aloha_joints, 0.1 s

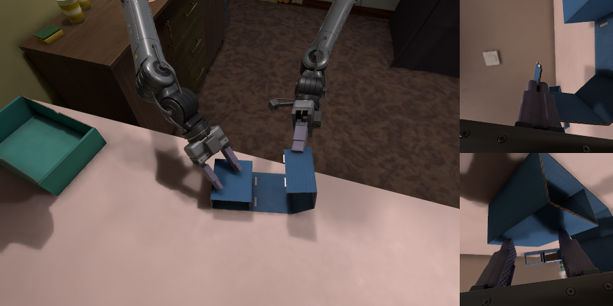R joints 24 21 -41 67 -32 -15 24, 574 -78 87, 47 55 -69, -77 64 0, 60. L joints -10 4 -24 79 13 17 78, 518 94 143, 98 -21 -6, 0 29 -96, 3. Torso joints 611. Base. Camera 856 -46 641, -53 -5 -84, -8 100 0
[-0.166, 0.068, -0.426, 1.380, 0.233, 0.299, 1.364, 0.03, 0.413, 0.374, -0.717, 1.167, -0.565, -0.263, 0.420, 0.63, 0.611, 0.000, 0.000, 0.000]

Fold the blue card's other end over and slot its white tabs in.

[-0.131, 0.114, -0.523, 1.406, 0.241, 0.145, 1.160, 0.06, 0.410, 0.368, -0.727, 1.148, -0.564, -0.271, 0.416, 0.63, 0.610, 0.000, 0.000, 0.000]
